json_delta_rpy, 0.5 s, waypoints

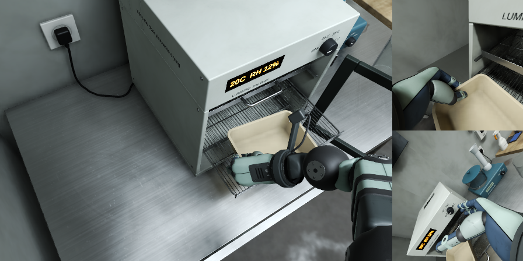R 427 -246 414, 62 78 3, 72 -56 -41, 81, tips 13 -10 103, 18 89 104, 3 90 105, -11 90 102. L 505 29 203, 54 -28 -79, -26 -95 16, 0, tips 13 -31 105, 18 -43 106, 3 -43 104, -11 -40 102. Camera 315 295 787, 43 -32 -85, -52 -85 6

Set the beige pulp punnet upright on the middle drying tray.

{"right": {"position": {"x": 0.7, "y": 1.2, "z": 0.0}, "rotation": {"roll": -0.1, "pitch": 0.1, "yaw": 0.1}}, "left": {"position": {"x": 52.1, "y": -13.2, "z": -24.1}, "rotation": {"roll": -0.3, "pitch": -0.1, "yaw": 0.3}, "thumb": {"thumb_x": 0.8, "thumb_y": -11.8, "thumb_z": -4.0}, "index": {"index_x": -0.8, "index_y": 8.1, "index_z": -3.0}, "middle": {"middle_x": 0.0, "middle_y": -0.5, "middle_z": 0.1}, "ring": {"ring_x": 1.3, "ring_y": 2.6, "ring_z": -0.7}}}
